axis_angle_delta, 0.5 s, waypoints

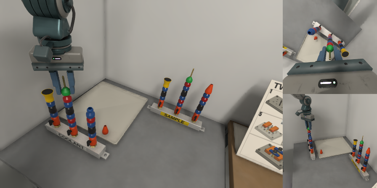R 424 120 1058, 0 0 -100, -52 86 0, 24. Base. Camera 133 -151 1335, 79 14 -60, 27 -95 14

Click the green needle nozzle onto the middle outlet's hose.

position: 0.0 0.1 -1.1; gripper: 0.0
base: 0.0 0.0 0.0
